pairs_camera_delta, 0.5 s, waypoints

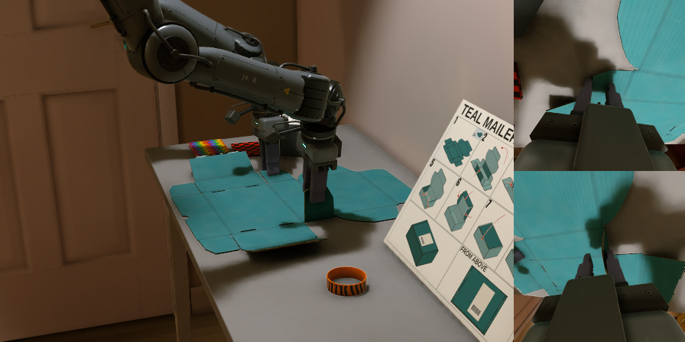R 112 40 1695, -2 85 52, 31 50 -81, 28. L 31 -7 1955, 7 97 24, 30 21 -93, 28. Base. Camera 706, -4 -93 -36

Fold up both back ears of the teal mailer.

R: position x=-12 y=+4 z=+44 rotation rx=+3.5 ry=-0.5 rz=+0.8 grip=-1 | L: position x=+0 y=+0 z=-1 rotation rx=-0.2 ry=+0.1 rz=+0.0 grip=-1 | base forward=+0 left=+0 turn_left=+0.0
